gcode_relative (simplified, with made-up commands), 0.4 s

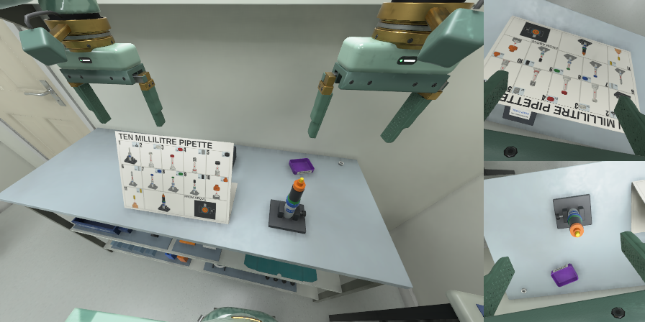R 384 -148 434, 0 0 -100, 0 100 0, 110. L 413 262 418, 0 0 -100, 0 100 0, 110. Base. Camera 145 8 585, 71 7 -70, 10 -99 0

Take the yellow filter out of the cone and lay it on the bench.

M100 (base) 22.2 -5.2 3.7
